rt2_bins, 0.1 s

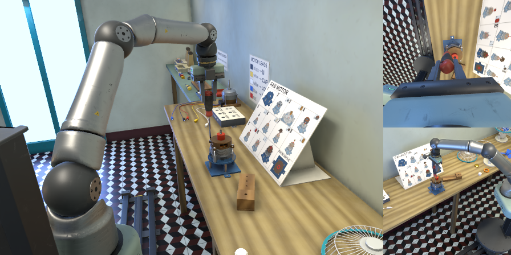R 631 -175 276, 1 0 -100, 45 -89 0, 31. Base. Camera -439 -409 610, 89 25 -38, 25 -97 -7

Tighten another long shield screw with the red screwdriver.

0 128 128 129 128 128 165 205 128 128 128
